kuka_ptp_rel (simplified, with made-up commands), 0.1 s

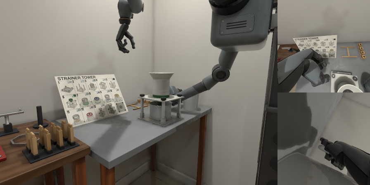R joints 12 14 -14 51 -52 -97 41, 405 -483 71, -72 -64 -26, 67 -75 -2, 0, tips 68 95 79, 25 46 67, 6 45 56, -14 45 56. L joints 99 55 -86 98 100 -73 94, 594 35 424, -37 -40 -84, -79 -34 51, 26, tips 17 -25 123, 25 -67 125, 6 -68 124, -13 -40 66. Torso joints 792. Base. Camera -35 775 312, 60 -79 -15, -80 -61 0

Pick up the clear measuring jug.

R: PTP_REL {A1 -0.66, A2 0.25, A3 0.12, A4 1.90, A5 -0.18, A6 -0.60, A7 -1.05}
R: SET_middle({middle_x 0.0, middle_y 0.3, middle_z -1.5})
L: PTP_REL {A1 0.01, A2 0.09, A3 0.01, A4 0.12, A5 -0.01, A6 0.02, A7 0.04}
L: GRIP(25.8)
